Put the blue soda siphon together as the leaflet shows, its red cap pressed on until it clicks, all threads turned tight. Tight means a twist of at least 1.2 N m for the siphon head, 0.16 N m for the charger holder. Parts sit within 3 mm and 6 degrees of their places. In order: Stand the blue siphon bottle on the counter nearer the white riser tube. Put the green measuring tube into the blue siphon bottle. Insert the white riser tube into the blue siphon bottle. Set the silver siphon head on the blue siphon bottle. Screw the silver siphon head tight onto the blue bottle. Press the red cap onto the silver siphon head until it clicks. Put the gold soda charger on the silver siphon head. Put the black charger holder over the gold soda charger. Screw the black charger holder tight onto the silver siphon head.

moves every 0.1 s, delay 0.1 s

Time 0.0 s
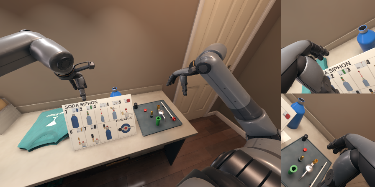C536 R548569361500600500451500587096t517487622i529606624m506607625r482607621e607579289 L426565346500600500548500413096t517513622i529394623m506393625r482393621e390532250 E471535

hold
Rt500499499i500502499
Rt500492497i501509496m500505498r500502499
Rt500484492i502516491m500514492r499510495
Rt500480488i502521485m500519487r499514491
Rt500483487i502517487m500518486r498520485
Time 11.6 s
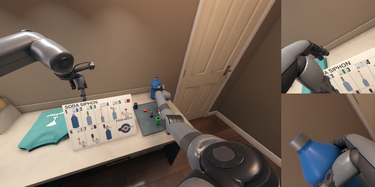C536 R539622458436522573575499566094t518491623i529603624m506600625r483599621e539597321 L426565346500600500548500413096t517513622i529394623m506393625r487460567e390532250 E471535

hold
hold
R499501500t500521503i499487503m500493500r500496501 L494503498500497494500t500495502i499505501m500506500
Rt501500500i500499500m500499500r500499500 L488506497501493486500t500489502i499511501m500511500
Rt500499500i500501500m500501500r500501500 L480509495502488478500t500489502i499511501m500512500
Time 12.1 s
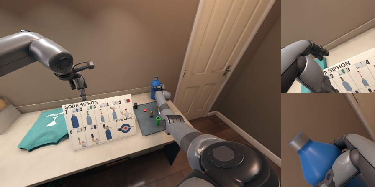C536 R539622458436522574575499566095t518491623i529603624m506600625r483599621e539597321 L426566346503600500550499413096t517512622i529395624m506394625r487460567e389533249 E471535

Ri500502500m500502500r500502500 L475512492503483471500t500490500i499512500m500512500
Rt500501500i500502500m500503500r500503500 L473512488503478464500t500490500i499512500m500512500
Rt500501500m500503500r500503500 L472511486503474460500t500490500i499511500m500512500
Rt499495497i500504497m500509497r499508498 L474509485503473460500t500494500i500504500m500505500
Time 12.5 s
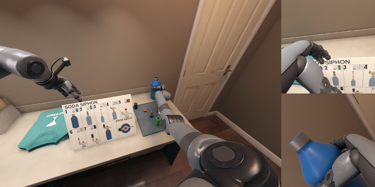C536 R539622458436522573575499566096t518486621i529608623m506603625r483602621e539597321 L418570342544589511565477428072t517499624i527411625m506410625r487460567e381542238 E471535

R501500499t499489493i501513492m500513493r499513495 L475507483503472460500t500496500i500503500m500504500
R508499491499500500500t499486493i502515489m500514493r499511495 L478504482502471461500t500497500i500502500m500502500
R516497481t499492496i501509494m500509495r499510494 L479503482500471461500t500497500
R524493473i500501499 L480502481499470460500t500498500
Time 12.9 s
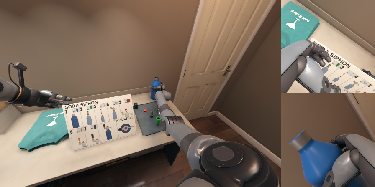C536 R540622457436523573575499566096t518479617i530617617m506615620r481613617e540599318 L408572336576550541565439455059t517492624i527417625m506417625r487460567e375552218 E471535

R528490469t500499499 L482501482499470461500t500490499i500505499m500506499r500499498
R527491464500496501500i500498502 L482501483498470461500t500499500i500501500m500501500r500499500
R521492459500492501500i500499501 L482502483497471462500i500499500e505494463
R513493450501484500500 L483503484496471462500t500503500r500500501e506488468
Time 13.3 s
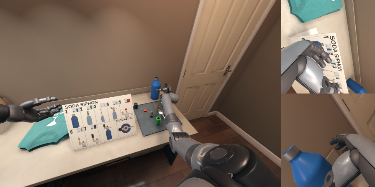C536 R551619443434523572574500568096t517477617i531619615m506619618r481619614e549614304 L399571330565506576532407480048t517485623i527421624m506421624r487459566e375555200 E471535

R504495441501477500500t499497499 L483504484496471462500m500498500
R498498441500476501500 L485505485496473465500m500499500
R497499445499477501500e573469463 L486506488496475468500
R497500446499477501500e550474468 L485509490496474468500
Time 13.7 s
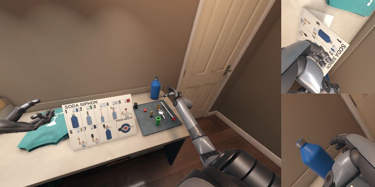C536 R552617419417523551552500585096t517475616i530618616m506619617r481619614e581615284 L389572323523485596482402489054t517488624i527418625m506418625r487459567e377549187 E471535

R497498444500476501500e527487469 L484511490496472466500
R497495446501477500500 L486511490496474468500
R497495456501481500500 L489509491497479475500
R497497465500485501500 L491508493498482479500
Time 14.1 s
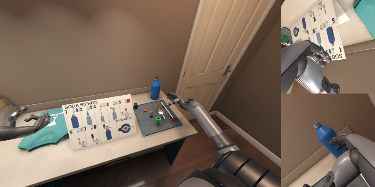C536 R550617393405523521521501598096t517474616i530618616m506619617r481619614e595608269 L382576319477490597444420478054t517488623i527418625m506418625r487459567e380543182 E471535

R496499469500487501500 L492508495498484481500
R495499474500489500500t500505502i500496503m500496503r500496503 L492507496498486484500
R495499480500492500500t500507503i500495502m500497501 L493505497498489488500
R494499485500494500500t500501500i500498501m500498501r500499501 L495504497498491490500e502487504
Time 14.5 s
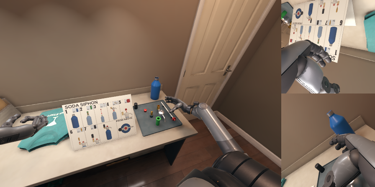C536 R548616378403522502502501600096t517475616i530618616m506619618r481618614e596609263 L377580316452503588430438464054t517488623i527418625m506418625r487459567e381539181 E471535

R493499486500495500500t500502501i500497502m500498501r500499501 L496504497499491491500e501491503
R493499487500495501500t500513505i500491504m500495502 L495504496499491491500e502493501
R493499486500495501500t501500500i501500500m500499500 L495505496499492491500
R493499486500496500500t500509503i500496501m500497501 L494504497499491491500
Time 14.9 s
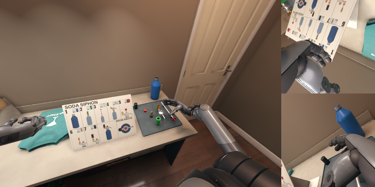C536 R545616371403522494494501600096t517481619i530612620m506615620r481616616e596609260 L374582314442512580427448455054t517488623i527418625m506418625r487459567e381535182 E471535

R492499486500496500500t500494497i501505498m500502500 L494505496498491491500
R483500479500494500500 L491506495498485486500
R466499466500493500500e501498481 L483510491498474476500
R452498462500494500500e501497477 L478511488498467469500
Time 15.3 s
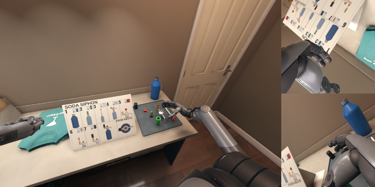C536 R540616363403522486486501599096t517482619i530613619m506614620r481615617e596609256 L371585312432525569428460443054t517488623i527418625m506418625r487459567e382534183 E471535

R444499465e499498480 L474509486499465467500
R439499470e499499486 L472506485499464466500
R438499473500501500500 L472503485499464466500
R438500474 L474501484498466465500
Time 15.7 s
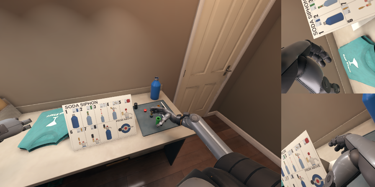C536 R517616348404522481481501598096t517480618i530614619m506615620r481615617e597608248 L359590305428562530454490412054t517488623i527418625m506418625r487459567e381533184 E471535

R438500474500501500500e488511498 L476498482499468462500
R438499473500502500500e468525490 L481497481499472462500
R438498473501502500500e449533481 L486497483500479465500
R437498473501502499500e438531477 L491497486500485471500
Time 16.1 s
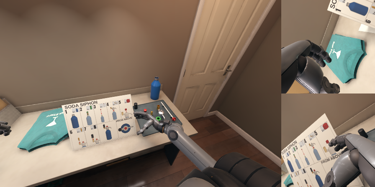C536 R489616336404522483483502599096t517480618i530614619m506615620r481615617e590613245 L350591296465594502499501400054t517488623i527418625m506418625r487459567e382531184 E471535

R438500475500502499500e444521482 L496498490500490478500
R442500477500502500500e458513491 L499498495501495486500
R451500479e470508497
R463499483501501499500e478506499 L501499500500499499500
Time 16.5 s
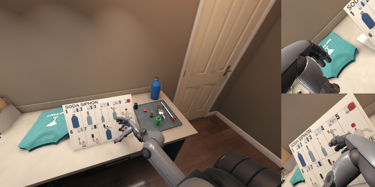C536 R463615325403522486486502599096t517480618i530614619m506615620r481615617e567623238 L349590292499600500515500401054t517488623i527418625m506418625r487459567e383531184 E471535

R473499488e485504501
R485500493500501500500e492502501
R494500497
L501500500
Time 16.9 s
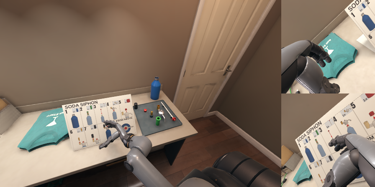C536 R450614319403522488488501599096t517480618i530614619m506615620r481615617e559625237 L349590291500600500516500401054t517488623i527418625m506418625r487459567e382531184 E471535

hold
hold
hold
hold
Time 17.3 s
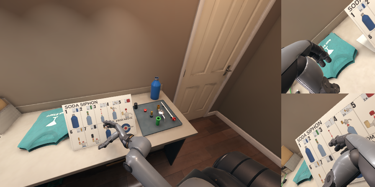C536 R449614319403522488488501599096t517480618i530614619m506615620r481615617e559625237 L349590291500600500516500401054t517488623i527418625m506418625r487459567e382531184 E471535

R500495500e501495501 L500495500e500494501
R500487500e501486501 L500487500e500486501
R501480500e500480501 L500479500e500480500
R501477500e499479500 L501477499e500479500
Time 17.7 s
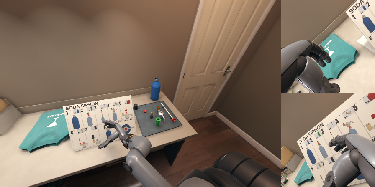C536 R449614319403522488488501599096t517480618i530614619m506615620r481615617e559626237 L349590291500600500516500401054t517488623i527418625m506418625r487459567e382532184 E471535

R500477500e499479500 L501477500e500479500
R500481500e500479500 L500482500e500480501
R500489500e501485500 L500489500e500485501
Re501494500 L500497500
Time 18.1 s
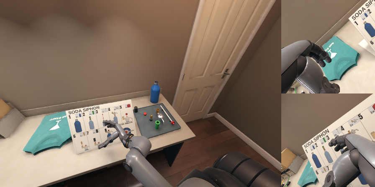C536 R449614319403522488488501599096t517480618i530614619m506615620r481615617e559625238 L349590291500600500516500401054t517488623i527418625m506418625r487459567e382530184 E471535

hold
hold
hold
hold
R500500500 B500500497
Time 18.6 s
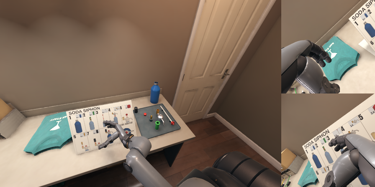C536 R449615319403522488488501599096t517480618i530614619m506615620r481615617e559625237 L349590291500600500516500401054t517488623i527418625m506418625r487459567e382530184 E471535

B501500491
B502500484
B503500478
L501500502 B503500473
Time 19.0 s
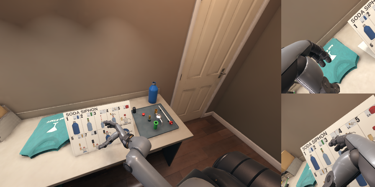C536 R449615319403522488488501599096t517480618i530614619m506615620r481615617e559625238 L349590291500600500516500401054t517488623i527418625m506418625r487459567e383530183 E471535

R501500501 L501500502 B503500467
B504500462
B505500456
B506500452
